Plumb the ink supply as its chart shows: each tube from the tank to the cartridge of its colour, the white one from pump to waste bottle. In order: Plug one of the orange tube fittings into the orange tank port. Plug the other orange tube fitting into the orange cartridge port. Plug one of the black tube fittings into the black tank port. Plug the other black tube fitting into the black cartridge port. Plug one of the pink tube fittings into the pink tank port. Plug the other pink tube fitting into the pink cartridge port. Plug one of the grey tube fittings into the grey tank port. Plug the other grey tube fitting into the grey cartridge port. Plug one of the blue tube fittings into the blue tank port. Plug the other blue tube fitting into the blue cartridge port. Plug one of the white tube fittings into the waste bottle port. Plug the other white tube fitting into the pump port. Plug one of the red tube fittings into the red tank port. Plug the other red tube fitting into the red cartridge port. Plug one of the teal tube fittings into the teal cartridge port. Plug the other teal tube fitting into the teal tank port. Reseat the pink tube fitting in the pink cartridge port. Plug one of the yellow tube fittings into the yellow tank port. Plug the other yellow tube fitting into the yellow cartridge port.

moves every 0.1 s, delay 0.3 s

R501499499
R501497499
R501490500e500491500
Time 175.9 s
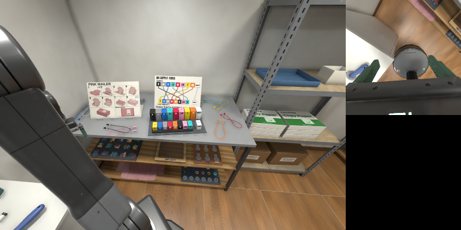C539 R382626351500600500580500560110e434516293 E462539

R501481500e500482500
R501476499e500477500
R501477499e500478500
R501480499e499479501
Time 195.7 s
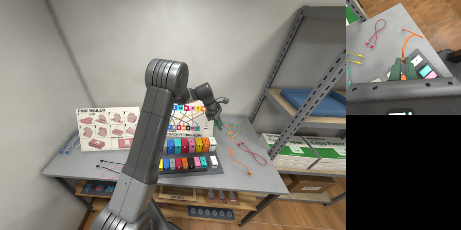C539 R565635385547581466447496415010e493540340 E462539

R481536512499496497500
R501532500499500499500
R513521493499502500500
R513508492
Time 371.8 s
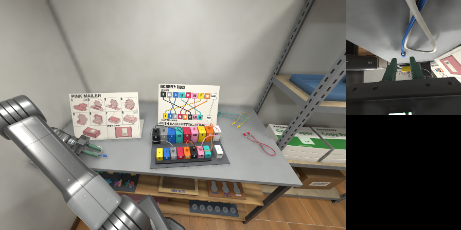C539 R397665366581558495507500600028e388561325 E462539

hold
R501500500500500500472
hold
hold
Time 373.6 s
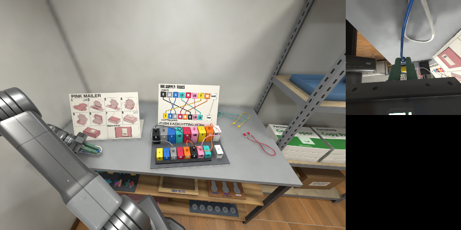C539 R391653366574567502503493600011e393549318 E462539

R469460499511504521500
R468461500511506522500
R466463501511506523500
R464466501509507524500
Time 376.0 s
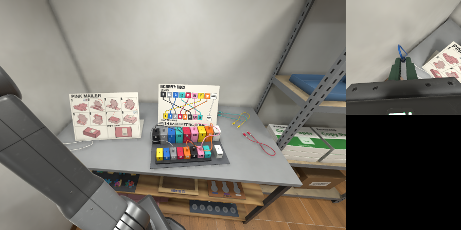C539 R319561374457582538567500574011e417523296 E462539

hold
hold
hold
hold
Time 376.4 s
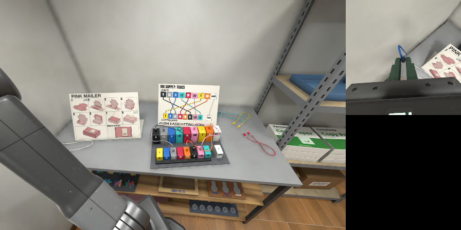C539 R318556374457582538567500574011e416524297 E462539

R502498500
R503498500
hold
hold
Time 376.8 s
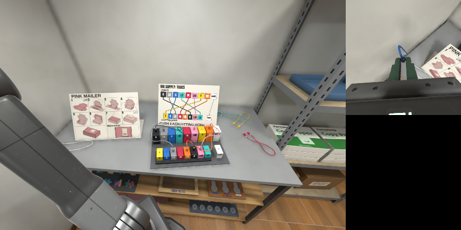C539 R318556374457582538567500574011e416524297 E462539

hold
R504499499
R508500499501499499500
R514500500501498498500
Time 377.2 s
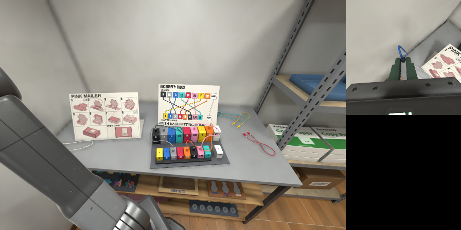C539 R319555374457582538567500574011e416524297 E462539

R520501500501497497500
R528501500501495495500
R534502499501493493500
R541503499502490490500
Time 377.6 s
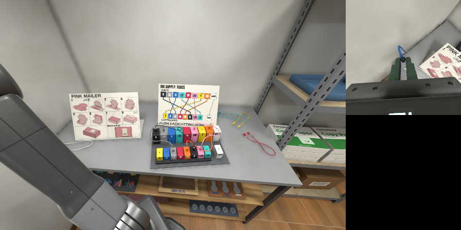C539 R324556374459583538565497576011e420522295 E462539

R548504500502487489500
R556504499502483488500
R562504500502480486500
R568505499502478485500
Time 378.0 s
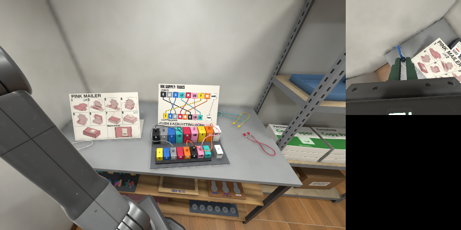C539 R337557374464586535554489583011e427519294 E462539

R572506499502476485500
R574506499502474486500
R574506499501473487500
R574506500499473488500
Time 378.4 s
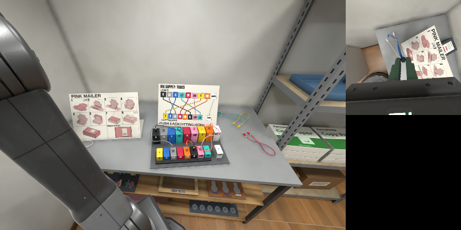C539 R364560374471592528524479595011e441514289 E462539

R572506500499475490500
R568506500498478492500
R563506499498481493500
R556505499498484495500
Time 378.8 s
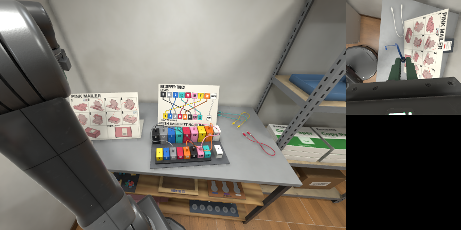C539 R395563373478596518482478596011e453511283 E462539

R549504500499487497500
R542503500499491498500
R535503500499493498500
R527502500499495498500
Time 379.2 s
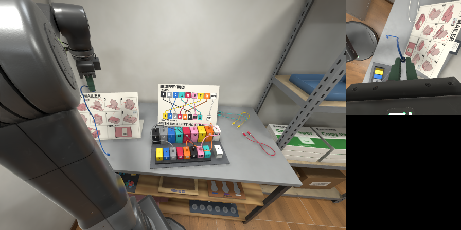C539 R420565372482598510455482588011e459510278 E462539

R520502500
R513501500499499500500
R507500499
hold
